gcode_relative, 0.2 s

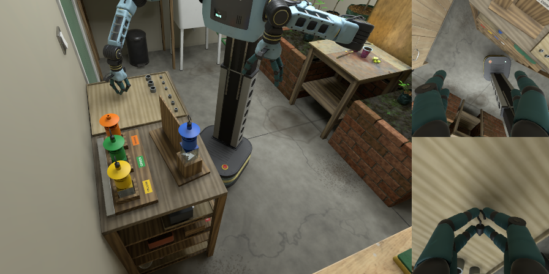R 444 -435 867, 1 1 -100, 8 -100 -1, 3, tips 19 -9 130, 19 11 130, -19 13 130, -19 -14 131. L 342 278 1201, 0 0 -100, 0 -100 0, 112, tips 19 66 131, 19 -66 131, -19 -66 131, -19 66 131. Base. Camera 1136 507 1708, -59 -33 -74, -54 84 5

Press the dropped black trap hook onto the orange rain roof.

T1 G91 G1 X12.3 Y17.9 Z6.6 A4.1 B-5.1 C2.5 S0.0
T1 M100 (thumb) 0.0 -1.0 0.3
T1 M100 (middle) 0.0 1.2 0.9
T1 M100 (ring) 0.0 1.7 -0.5
